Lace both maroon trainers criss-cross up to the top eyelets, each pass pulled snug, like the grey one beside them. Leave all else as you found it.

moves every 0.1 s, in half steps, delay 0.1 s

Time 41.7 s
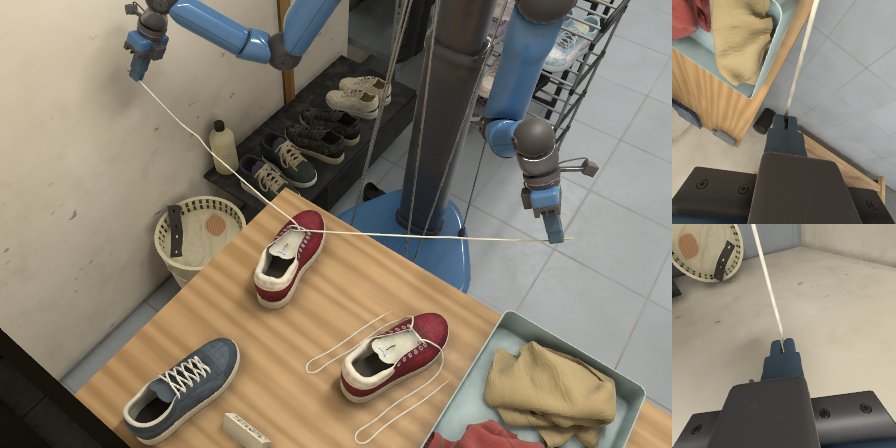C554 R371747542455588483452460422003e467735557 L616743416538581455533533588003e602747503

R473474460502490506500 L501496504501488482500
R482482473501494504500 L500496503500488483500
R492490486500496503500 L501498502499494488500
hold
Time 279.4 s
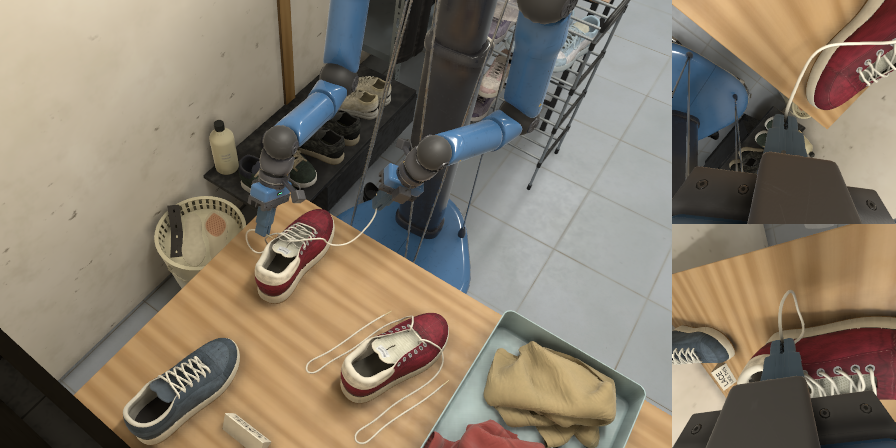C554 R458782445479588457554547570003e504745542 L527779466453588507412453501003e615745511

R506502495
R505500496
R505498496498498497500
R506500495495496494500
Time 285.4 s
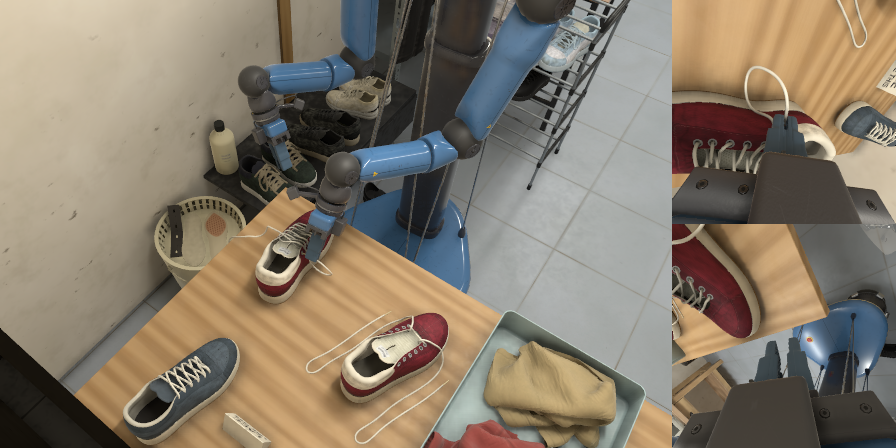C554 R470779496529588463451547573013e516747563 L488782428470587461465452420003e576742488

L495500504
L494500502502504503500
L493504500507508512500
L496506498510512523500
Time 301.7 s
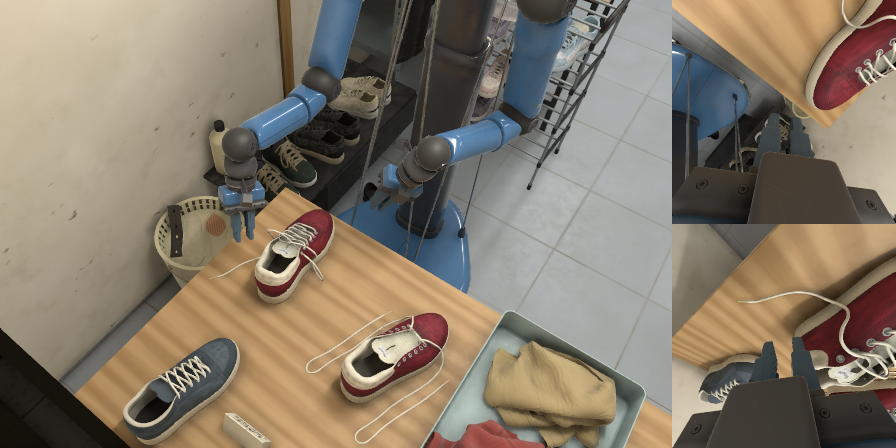C554 R445780438496592462595516528020e490737526 L527779466453588507412453501013e614745511

R459544478518566484500
R466562481516560485500
R474570485515550486500
R481558492512536489500
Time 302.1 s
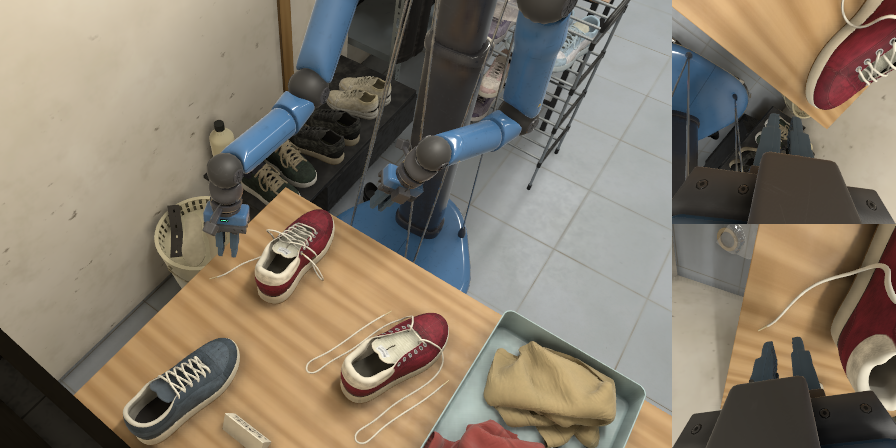C554 R437791434493597478598503483020e483728513 L527779466453588507412453501013e614745511

R489538496508522494500
R496518498503512498500
R500504500500504500500
hold
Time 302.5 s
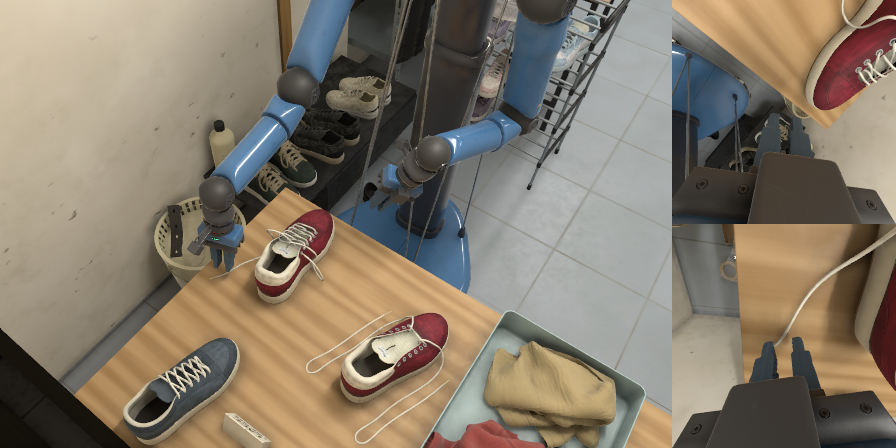C554 R435798433495599484595500468020e480724509 L527779466453588507412453501013e614745511

hold
R499512496500506500500
R497524490502510499500
R499528488502508499500
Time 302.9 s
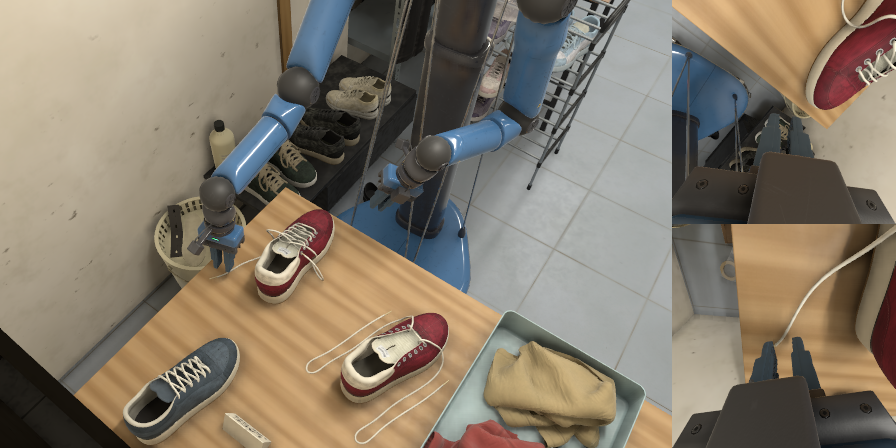C554 R435800432494599484594500465020e479722507 L527779466453588507412453501013e614745511

R498526491
R499520496
R502512499
R500506500
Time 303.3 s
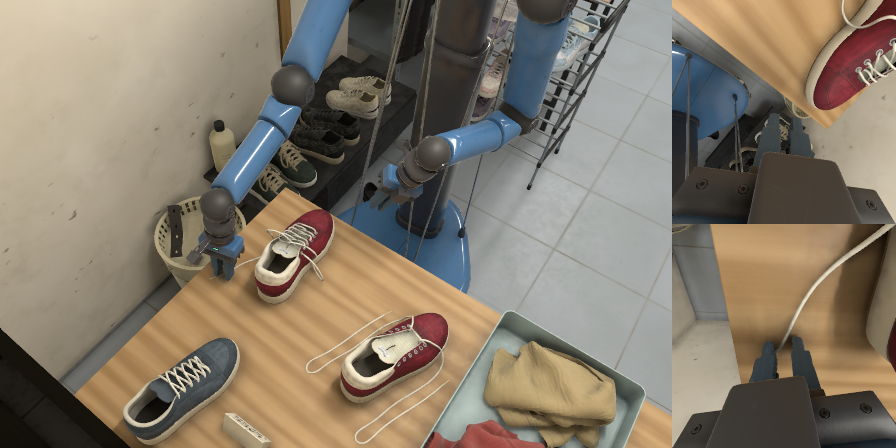C554 R434805431494599485593500463020e477718503 L527779466453588507412453501013e614745511

R500504500
R500502500
hold
hold
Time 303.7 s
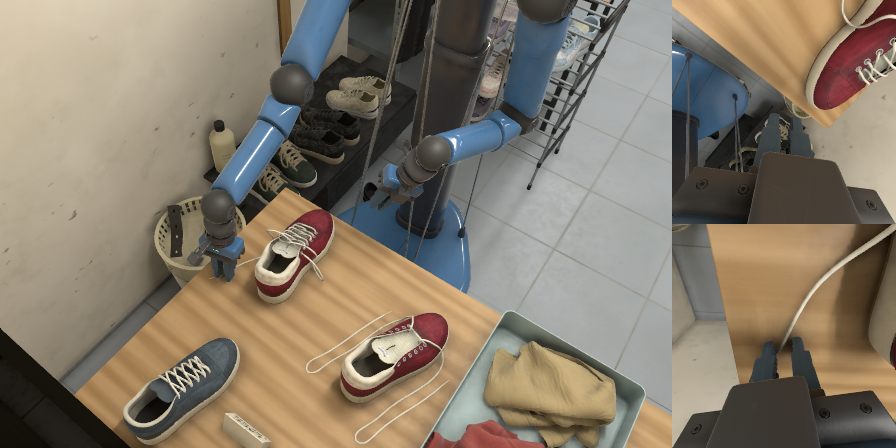C554 R435806431494599485593500463020e477717502 L527779466453588507412453501013e614745511

R500502500500500500480
hold
hold
hold
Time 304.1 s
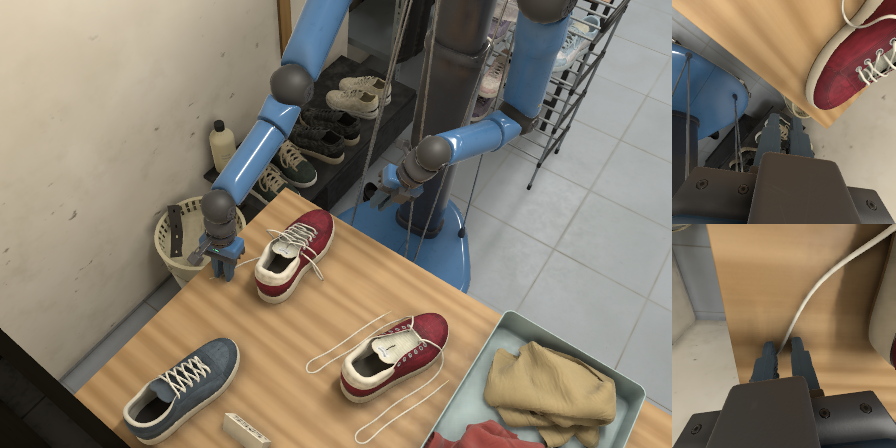C554 R434806431494599485593500463013e477717502 L527779466453588507412453501013e614745511

hold
hold
R503500500
R503494500
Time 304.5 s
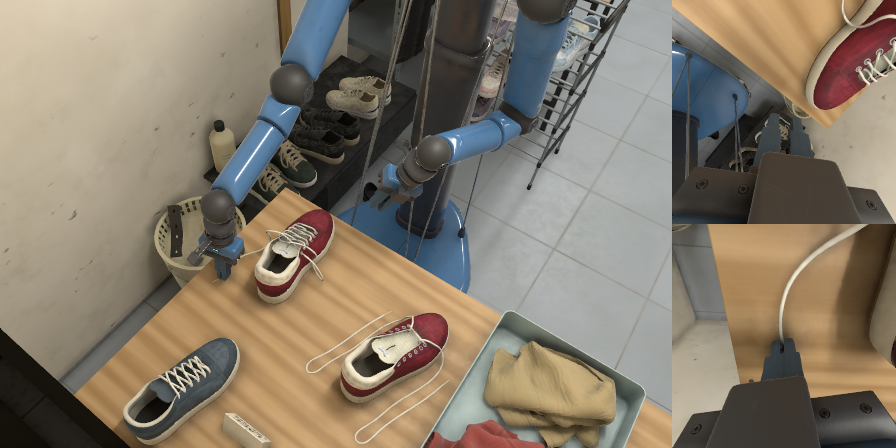C554 R434806431494599485593500463002e477718503 L527779466453588507412453501013e614745511

R500484500
R501468504
R503458510
R503470510
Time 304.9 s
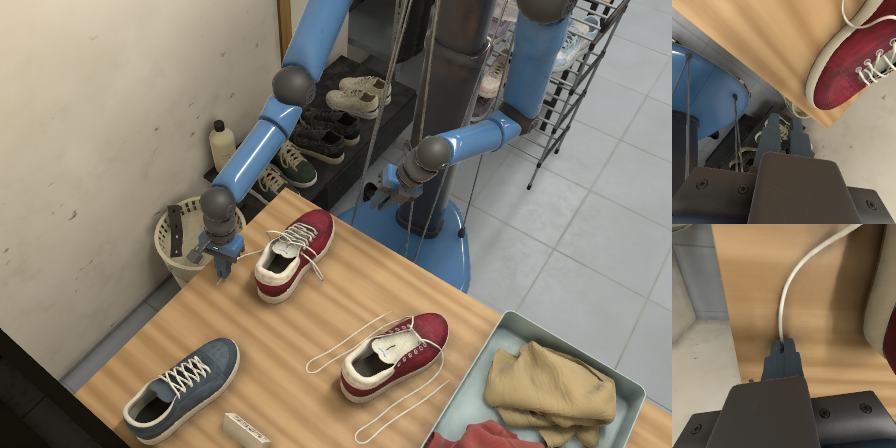C554 R435801431494599485593500463002e479722507 L527779466453588507412453501013e614746511

hold
hold
hold
hold
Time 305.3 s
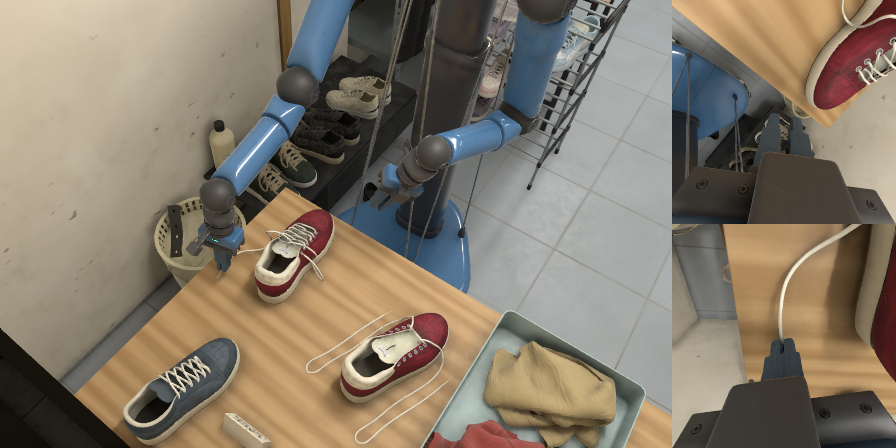C554 R435799432494599485593500463002e479723508 L527779466453588507412453501013e614745511

hold
hold
hold
hold
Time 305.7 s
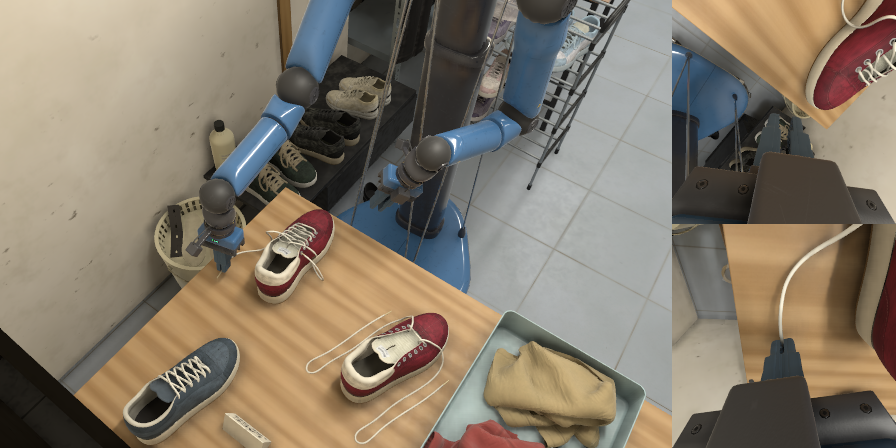C554 R435799432494599485593500463002e479723507 L527779466453588507412453501013e614745511

hold
hold
hold
hold
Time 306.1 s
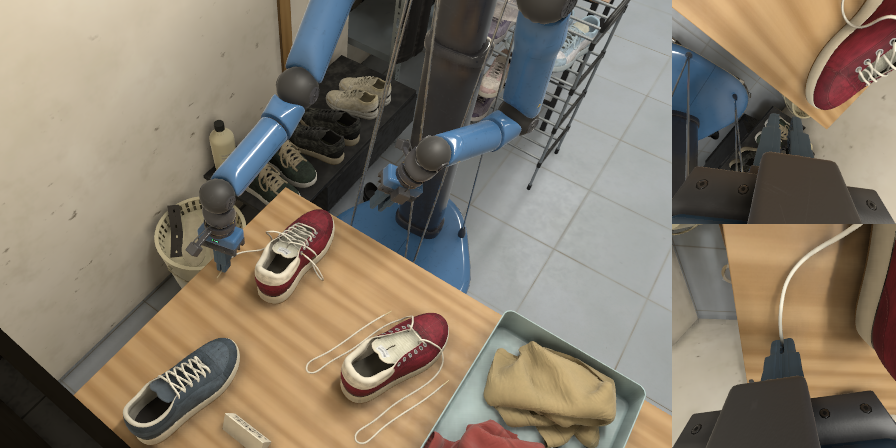C554 R435799432494599485593500463002e479723507 L527779466453588507412453501013e614745511

R506488505498484504500
R511478512497466510500
R517468520496452515500
R520458523496440521500
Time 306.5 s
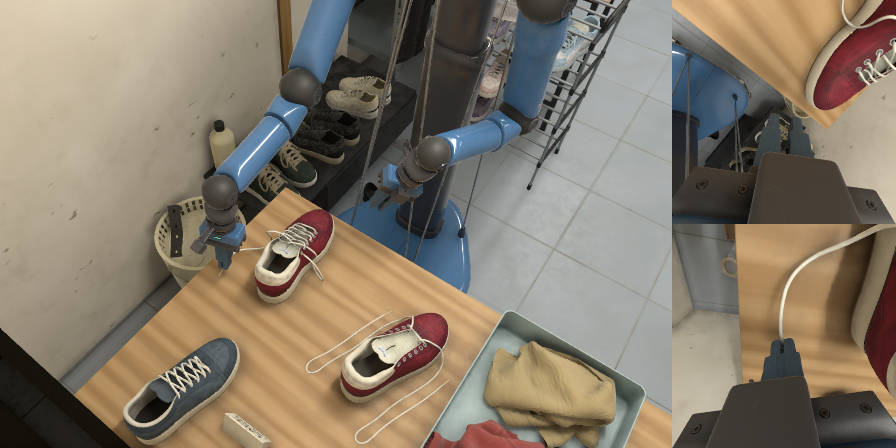C554 R437795434492598482598504479002e484729514 L527779466453588507412453501013e614745511

R518456521497434522500
R519460518497432522500
R518466514498432521500
R517470512497432520500
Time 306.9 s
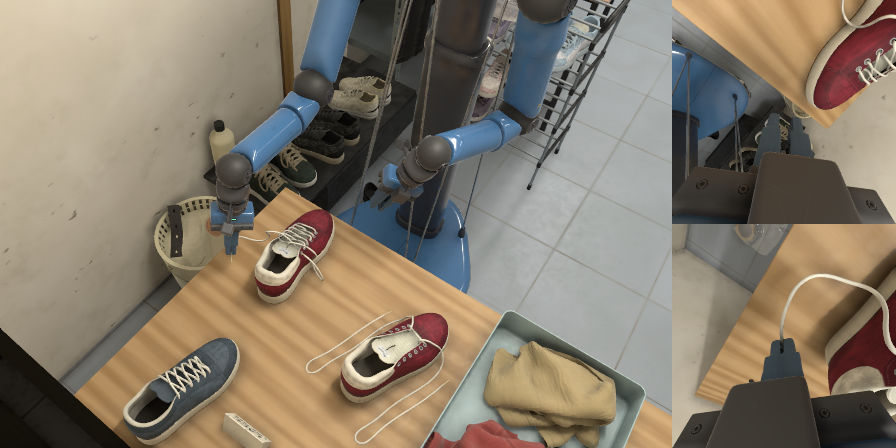C554 R441786438487596474594521528002e490736523 L527779466453588507412453501013e614745511

R517474510496432521500
R519476508496432521500
R522474506497434522500
R522474503495434524500
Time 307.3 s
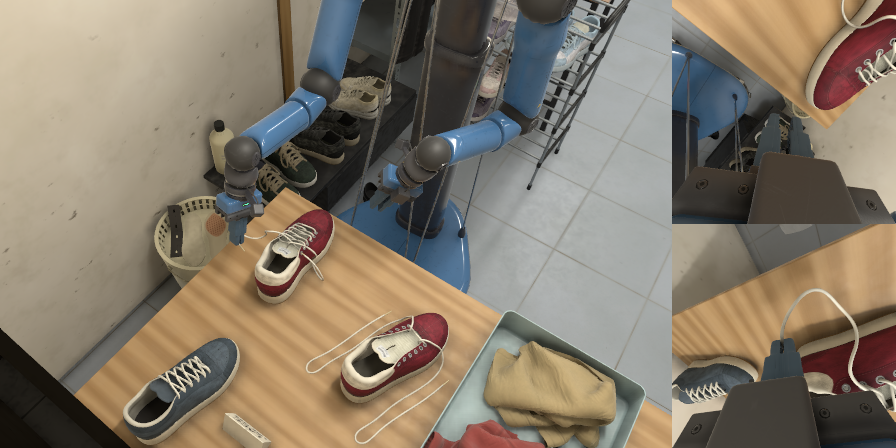C554 R444781440487593465568534565002e493739528 L527779466453588507412453501013e614745511

R525476504494436525500
R529480506494444522500
R534494515494470512500
R535508524493498500500
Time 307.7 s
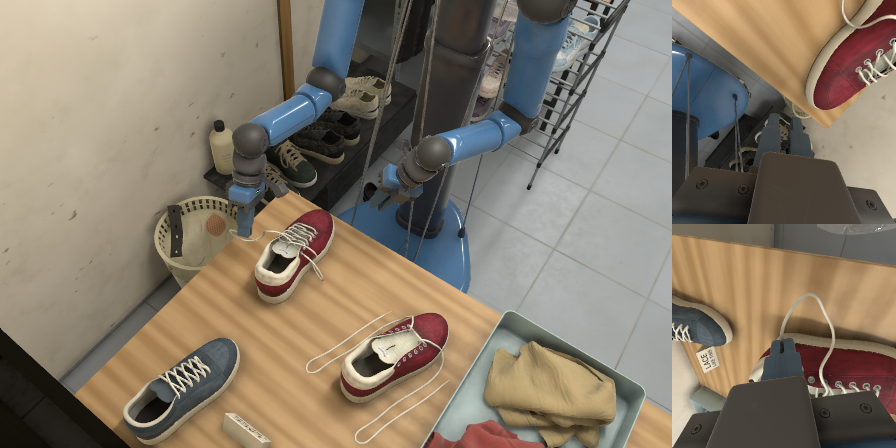C554 R450776441490589456525545586002e496742534 L527779466453588507412453501013e614745511

R532516523494512495500
R524516519494516492500
R514510512496512495500
hold
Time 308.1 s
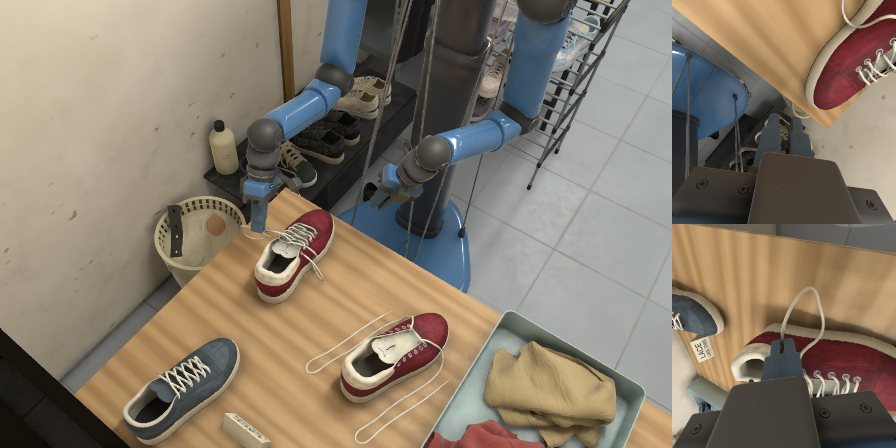C554 R457778446489587452529549582002e501745542 L527779466453588507412453501013e614745511

hold
hold
hold
hold
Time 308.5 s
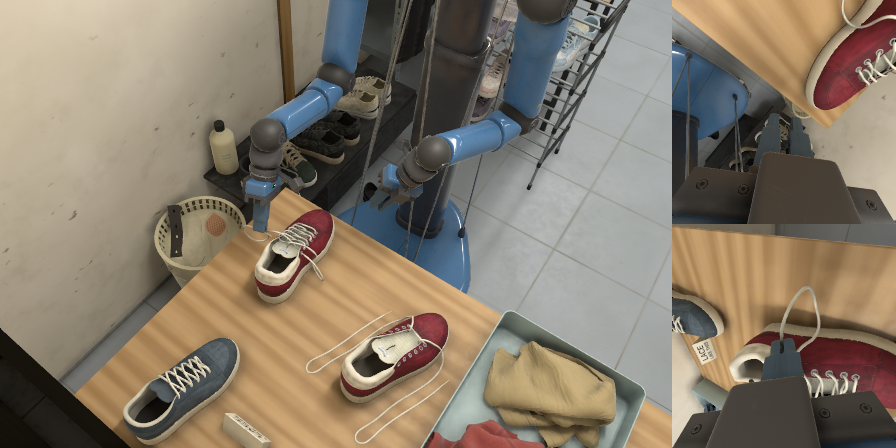C554 R457779446489587452531549581002e502745543 L527779466453588507412453501013e614745511

hold
hold
hold
hold
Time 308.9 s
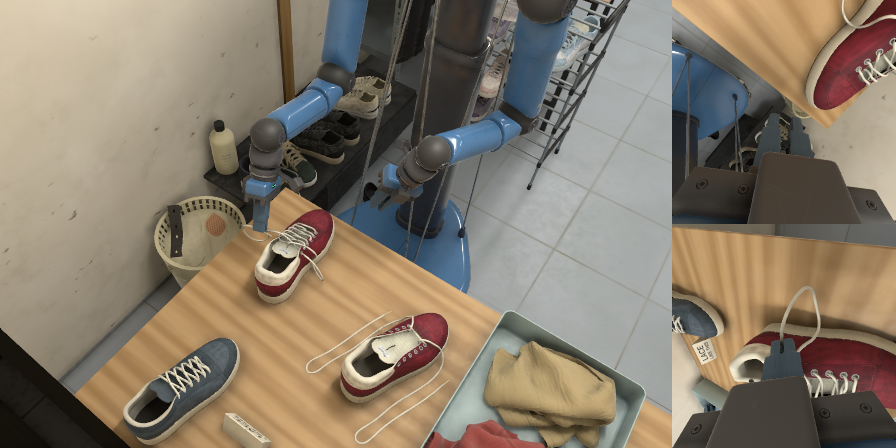C554 R457779446489587452531549581002e502745543 L527779466453588507412453501013e614745511

R501496494
R500494490
R499494488
R500496490
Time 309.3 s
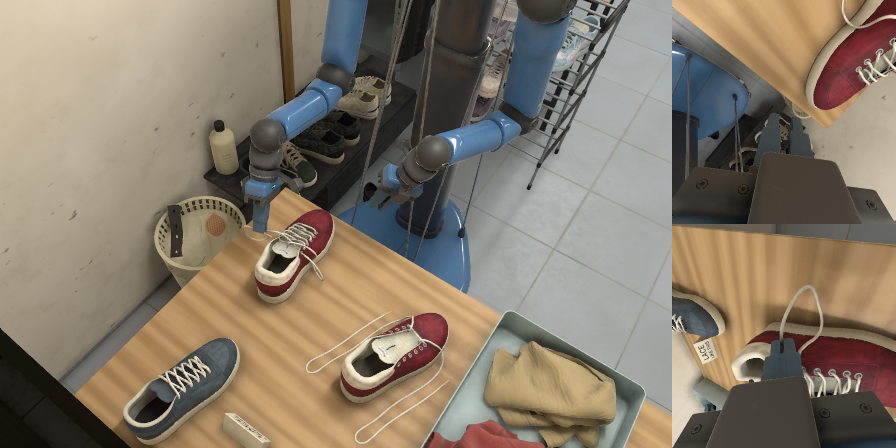C554 R457778445489587452531549581002e501744541 L527779466453588507412453501013e614745511

hold
hold
R500498500
hold
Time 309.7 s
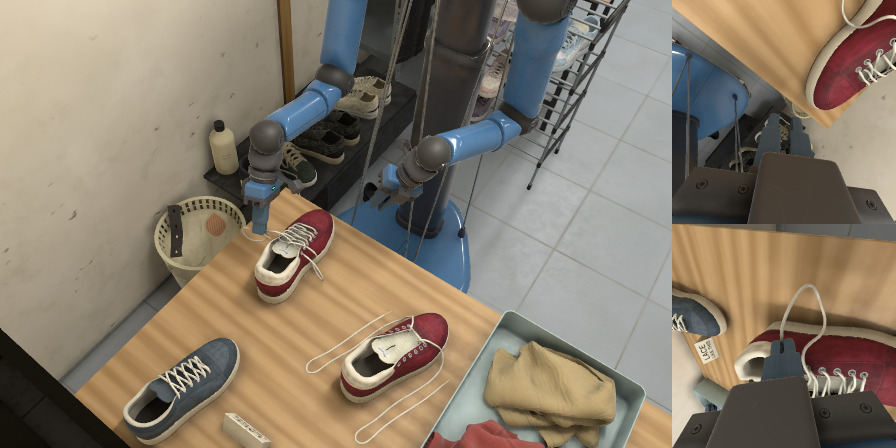C554 R457778444489587452531549582002e501744540 L527779466453588507412453501013e614745511

hold
hold
R503500500
R504500499
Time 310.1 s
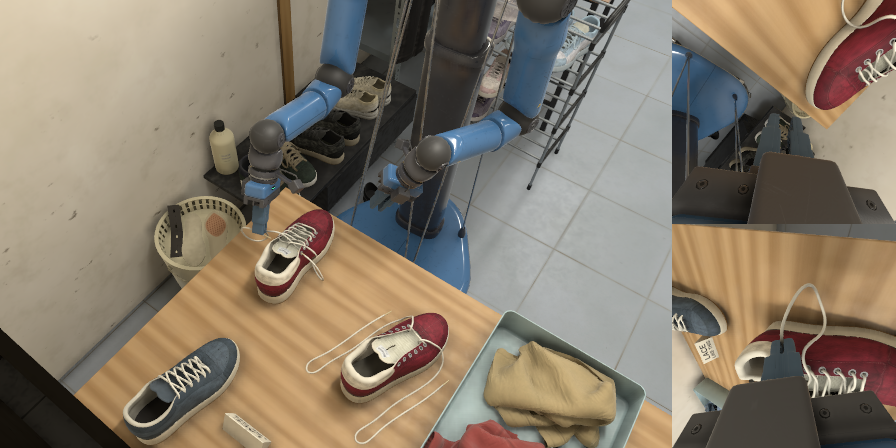C554 R457778444489587452531549581002e501744540 L527779466453588507412453501013e614745511

R506500498
R506502498
R509504498
R509504498
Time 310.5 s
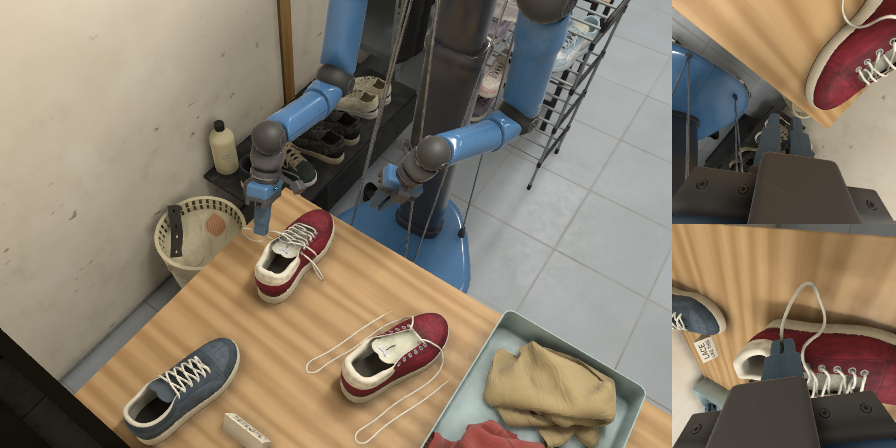C554 R459778443489587452531549581002e502744541 L527779466453588507412453501013e614745511

R506502498
R506502498499498496500
R506506498493496488500
R502508499489494478500
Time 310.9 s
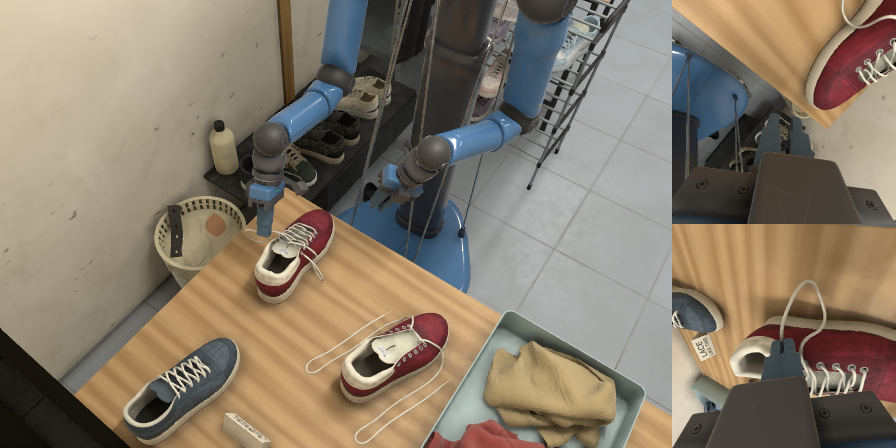C554 R460779442493586450532549581002e501744541 L527779466453588507412453501013e614745511

R500504500491494484500
R498500501496498495500
hold
hold
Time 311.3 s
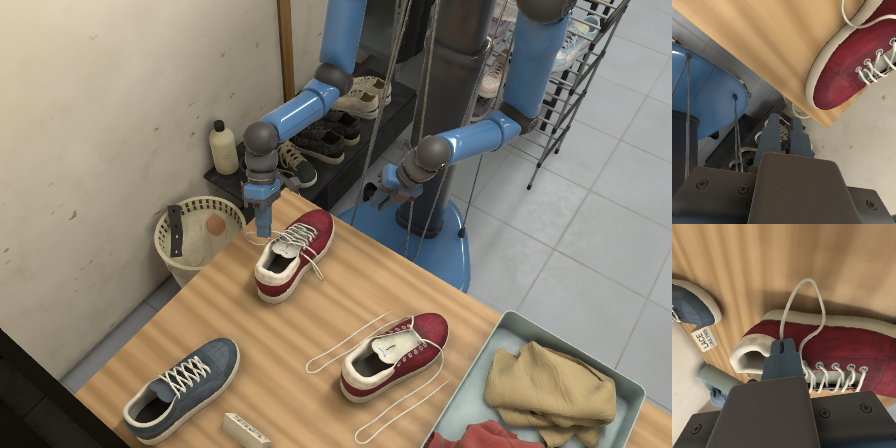C554 R460780443500584447534550580002e501744541 L527779466453588507412453501013e614745511

R502498499
hold
hold
hold
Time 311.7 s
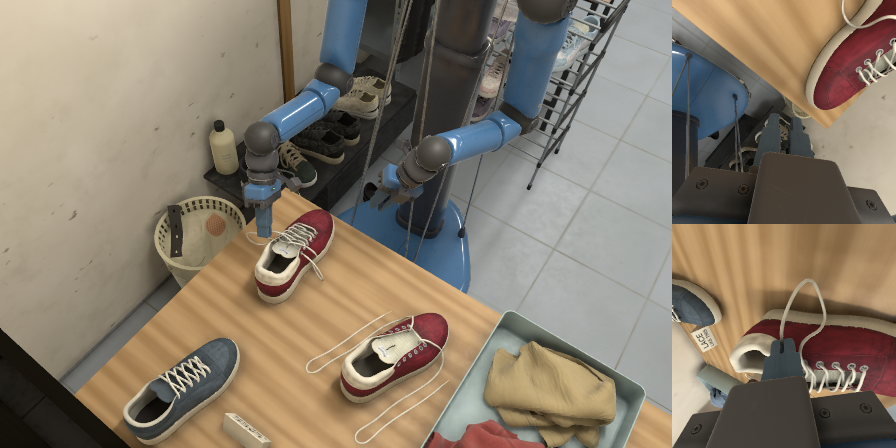C554 R460780442500585447534550580002e501744541 L527779466453588507412453501013e614745511

hold
hold
R500504500493496488500 L490488487502488489500
R502508499486492475500 L477474470500474477500
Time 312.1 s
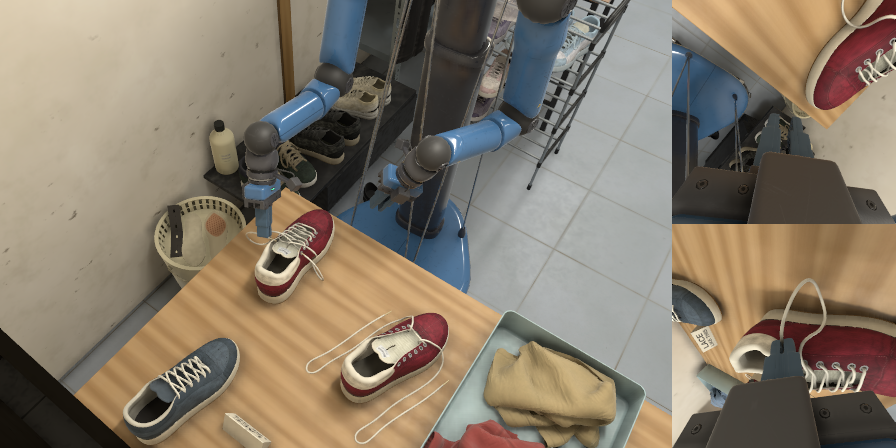C554 R461780442504583445534551579002e500744541 L526778465456590506410456498013e612746509

R502510499484490469500 L455462454493462468500
R502508499484490469500 L439456446484464462500
R502506499486490471500 L429464453472502466500
R504506499484490472500 L425480467465546474500
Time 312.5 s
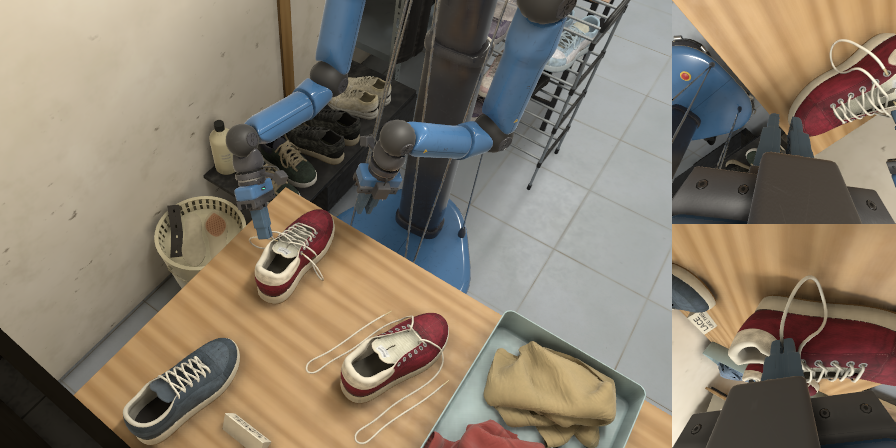C554 R461782442526573437540551576002e496744541 L514770454480597488403478487013e591746495

R506502501484490472500 L432492479468570477500
R506500501484492472500 L443498488473576478500
R504500502486492471500 L447502490475578476500
R503502500486490471500 L447504490475578476500
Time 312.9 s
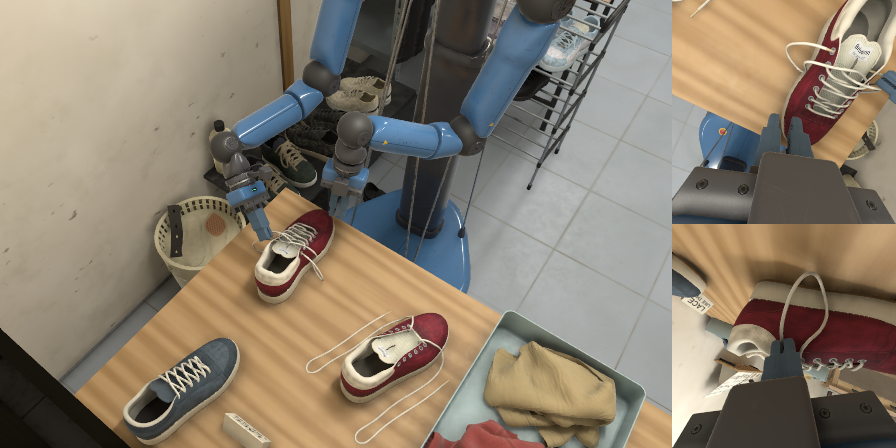C554 R462782442543559432546551573002e493743540 L502769451487596477407496536013e579744492

R500502500484490472500 L446504491476578475500
R500502500484490472500 L447504490478578474500
R500500500486490471500 L448504491478578471500
R500500500487492472500 L448504491477576470500
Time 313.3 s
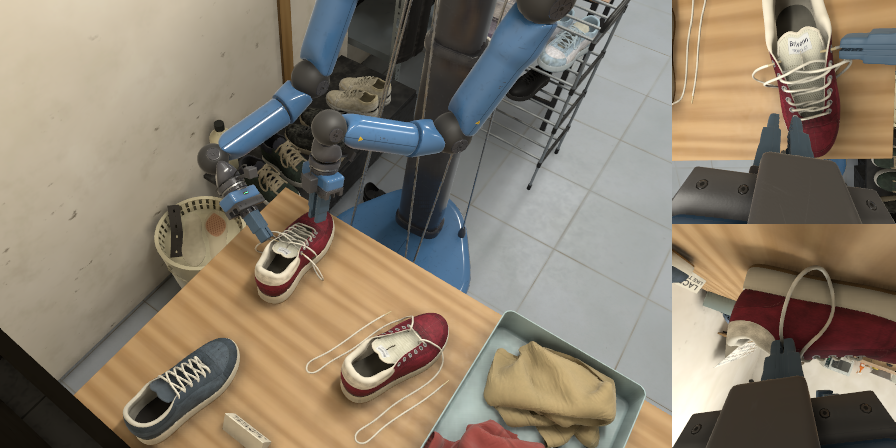C554 R462783442559539430551549571002e486740536 L490770448489594467445522581013e570741491

R500500500491494484500 L448502491477576470500
L448502491478576467500
L450504490478574464500
L451504492479572466500
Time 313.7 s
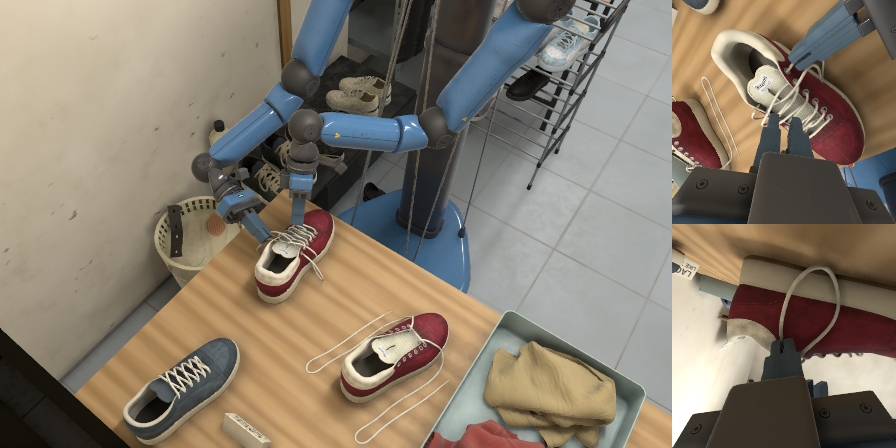C554 R462783442565529430554548570002e480737532 L477772446491589456512545589013e558735490

L457502493482564469500
L464500495484554472500
L475500496487538480500
L485500496493524488500
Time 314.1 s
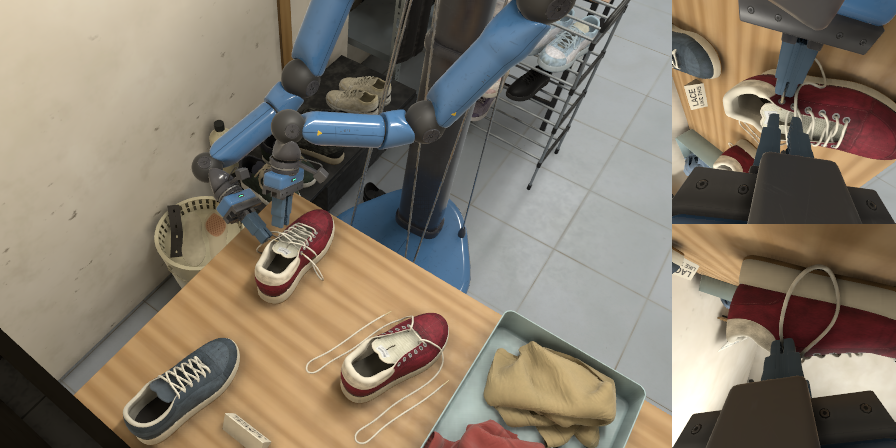C554 R462783442565529430554548570002e480737532 L469772445490586450553547571013e553732491

L494500499
hold
hold
L500500500
L500500497499500498503
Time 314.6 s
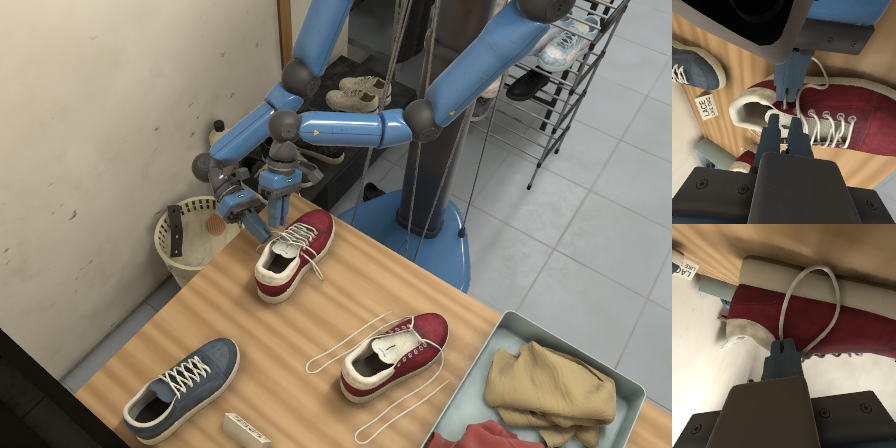C554 R462783442565529430554548570002e480737532 L468772445490585449559546566013e552731491

L502500483495498496500
L503500468492496493500
L506500455490494490500
L507500452490494487500
